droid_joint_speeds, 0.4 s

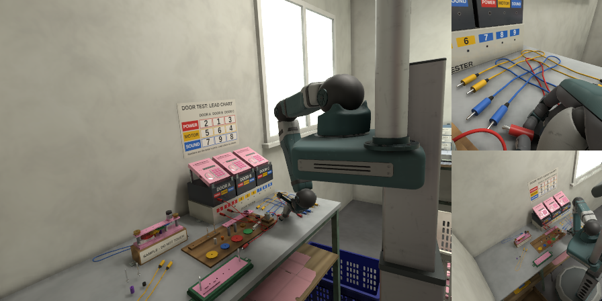R joints 44 90 116 -77 51, 367 -243 -3, 60 8 -80, 14 -99 1, 1, tips 18 35 106, 19 57 107, 6 44 65. Torso joints 824. Camera -76 733 527, 58 -79 -18, -81 -57 -10

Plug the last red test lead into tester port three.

[0.01, -0.02, 0.04, -0.02, 0.00, 1.00, 0.001, 0.003, -0.002, 0.001, -0.003, -0.002, 0.000, 0.003, -0.003, 0.000]
